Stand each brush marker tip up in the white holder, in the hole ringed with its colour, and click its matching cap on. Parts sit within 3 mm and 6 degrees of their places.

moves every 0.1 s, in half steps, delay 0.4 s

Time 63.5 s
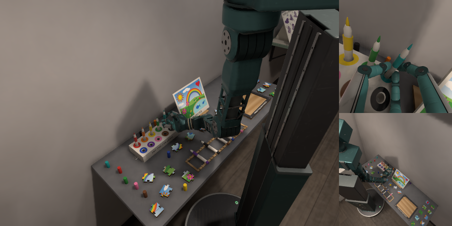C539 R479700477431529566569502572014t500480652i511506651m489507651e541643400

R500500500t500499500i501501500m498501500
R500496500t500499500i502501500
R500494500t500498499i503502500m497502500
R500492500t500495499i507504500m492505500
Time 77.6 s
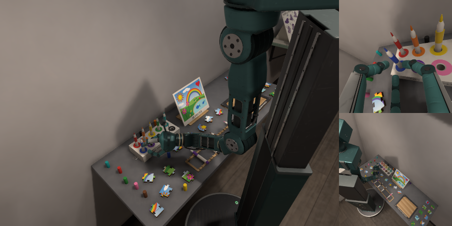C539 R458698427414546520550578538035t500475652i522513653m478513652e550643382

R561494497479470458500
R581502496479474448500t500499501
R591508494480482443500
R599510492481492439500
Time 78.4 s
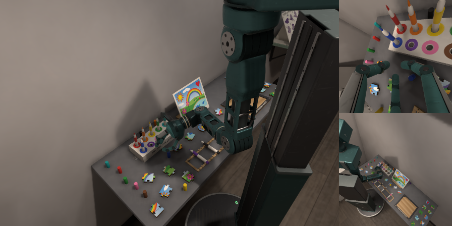C539 R479696425444581483571558540031t500476653i520512653m480512653e546643382

R576508491492526442500
R566510492497530445500
R556512494499534449500
R544514495500538451500
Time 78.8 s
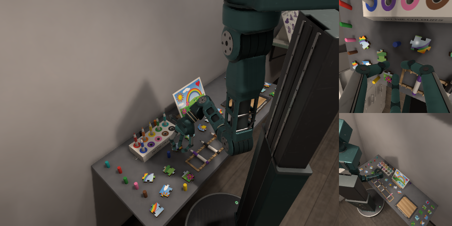C539 R500699423481595475592526529031t500476653i520512653m480512653e546643379

R532516496501542454500
R520518497503538464500
R512518499503532472500
R504518499504522483500
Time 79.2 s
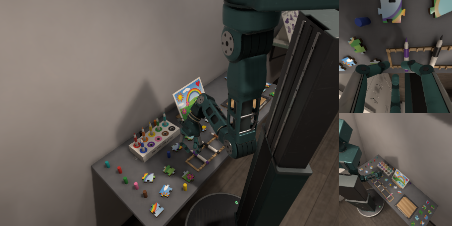C539 R515701421512596473599489506031t500476653i520512653m480512653e548642376

R500518500503512489500
R502512500
R500504500
hold
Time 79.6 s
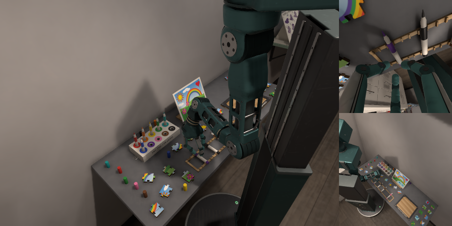C539 R519704421527591469592466481031t500476653i520512653m480512653e550642377

hold
hold
R500510500500502500500
R502520501
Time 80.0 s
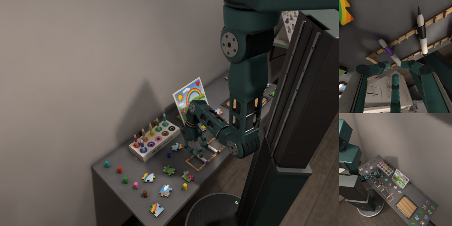C539 R519707421529590469590463478031t500476653i520512653m480512653e550642377

R502528501
R500530502
R499528502500500502500
R500524500
R500514500
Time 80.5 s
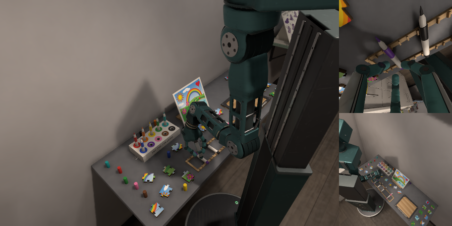C539 R520710421529590469590463477031t500476653i520512653m480512653e550642377

hold
hold
Rt500502500i497498500m503498500
Rt500504500i495497500m505497500
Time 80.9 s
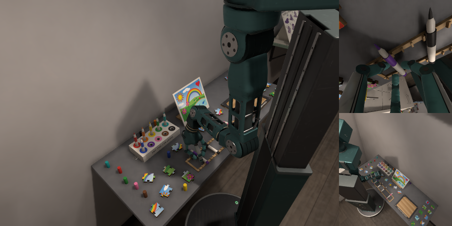C539 R519715421528591469590464477030t500477652i520512653m480512653e549642378

Rt500504500
Rt500504501i495497500m505497500
Rt500502500i499499499m505497499
Rt500499500m505497500
Ri500500499m503498499
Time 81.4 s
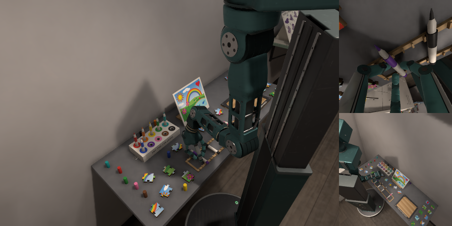C539 R519715421528591469590464477022t500480652i517510653m483510653e550642378

Rt500505498i493496497m505497497
Rt500510497i489493496m509495495
Rt500508497i490494496m507496496
Rt500506498i489493495m508496496
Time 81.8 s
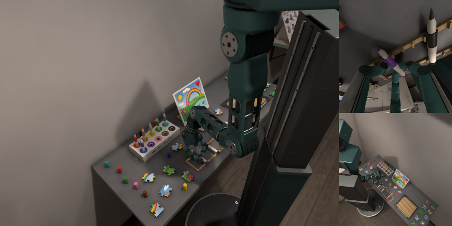C539 R519715421528591469590464477020t500480653i517510653m487508653e550642378

Ri487493494
hold
hold
R500488500m508496496
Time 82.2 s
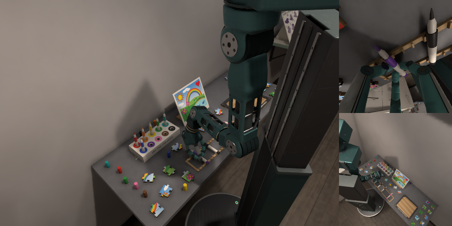C539 R519715421528591469590464477015t500485652i517510653m489506652e550642378

R498474500i486493493m508496495
R488460503t500506497i486493493m508497495
R475454506500500502500i486493494m508497496
R454458514507496513500i486493493m508497496
R438466517515490525500i486493493m508498496
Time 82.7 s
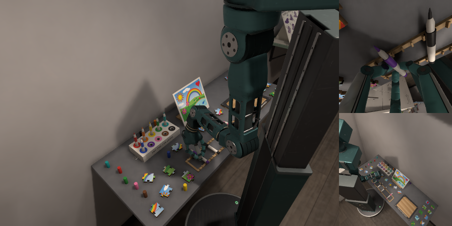C539 R519712421528591469590464477014t500485652i516510653m489506652e550642378

R430472517522486538500i485493493m508498496
R428474518526486547500t500506497i484492491m509497495
R424474519529484550500i483492491m510497495
R420474520529484550500i483492491m510498495
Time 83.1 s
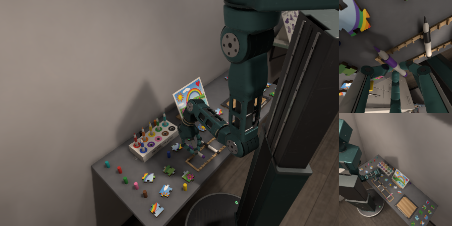C539 R510704424521594475594473478014t500485651i517510653m490506651e550643379

R417474521529484550500i483492491m510498495
R415474523530484552500i483492491m510498495
R417476523530484552500i483492491m510499495
R421478522530484552500i483492491m510499495
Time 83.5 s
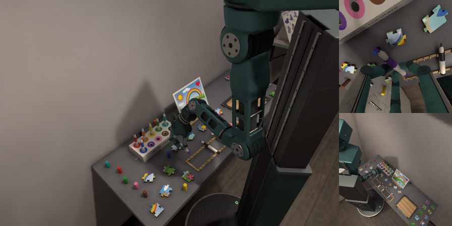C539 R494699428490599495599510488014t500486651i517510653m490506651e554641374

R427482520530482552500i483492491m510499496
R435486518530482552500i482492491m510499496
R447494517529484550500i482492491m510499496
R458502515527484549500i482492491m510500496
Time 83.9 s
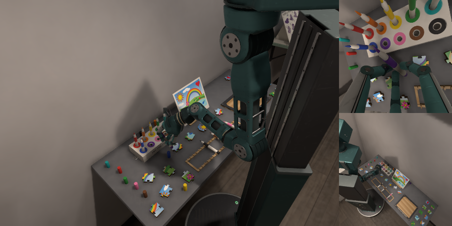C539 R475693433455588511589545505014t500486651i517510653m490506651e555641374

R472508511526486545500i482492491m510500496
R484512508522490538500i482492491m510500496
R493516504515492527500t500505498i482492491m510500496
R496516501508496516500i482492490m510500496
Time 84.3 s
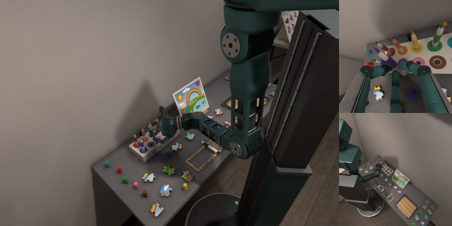C539 R463691437425563519566570527013t500486651i517510653m490506651e551642378

R498512500i482492490m510500496
Ri482492490m510501496
Ri482492490m510501496
Ri482492490m510501496
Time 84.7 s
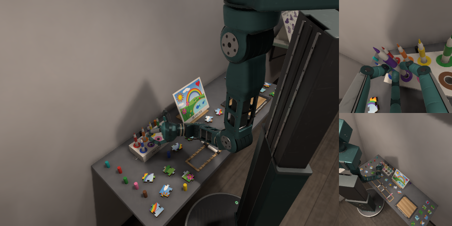C539 R460693438413544521549578538014t500485651i517510653m490506651e546643386

Rt501505498i482492490m510501496
Rt501505498i482492490m509501496
Rt501505498i482492491m509500496
Rt501505498i482492491m509500496
Rt501505498i482492491m509500496
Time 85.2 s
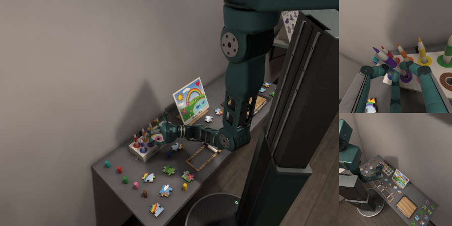C539 R460694438412543521548579539014t500485651i516509653m490506651e545644386

R502502500498498499500t501505498i482492491m509500496
R502506500495498497500i482492490m509500496
R500510500495500497500i482492490m509500496
R500516500t501505497i482492490m509500496
R500520500t501505497i482492490m509500496
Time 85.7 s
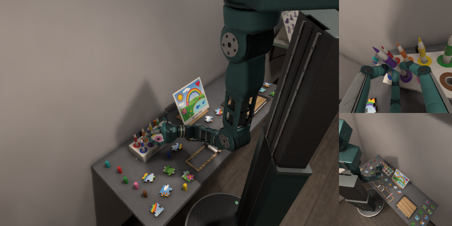C539 R460694438413544521548578539014t500485652i516509653m490506651e545644386

R500522502t501505498i482492491m509500496
R500524500t501505498i482492490m509500496
R500526500t501505498i482492490m509500496
R500524500500500498500t501505498i482492491m509500496
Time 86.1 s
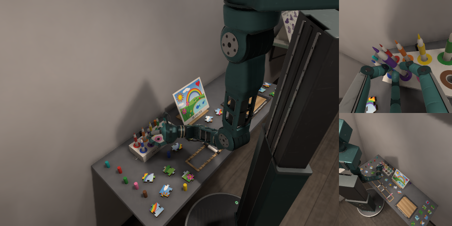C539 R460697438413545520549579537014t500485652i516509652m490506651e544644388

R500520500t501505498i482492491m509500496
R500512500t501505498i482492491m509500496
Rt501505498i482492491m509501496
Rt501505498i481492491m508501497
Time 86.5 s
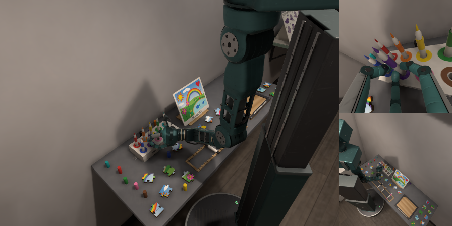C539 R460702438413545520549579537014t500485651i516510652m490506651e542644392

Rt501505498i481492491m508501497
Rt501504498i486494493m506500497
R500506500500500500500t500501499i495498498m502500499
Rt500499500i501500500m499500500
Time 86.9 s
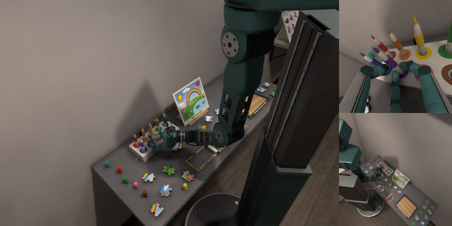C539 R460703438413546519550579537013t500485652i517510653m491505651e541644393

R500502502t500498500m498501500
R499498502t500498500i501500499m496502500
R499494502t500497500i501501499
R500490500t500494500i504502499m491505501
R504488499t500492501i506503500m487507502
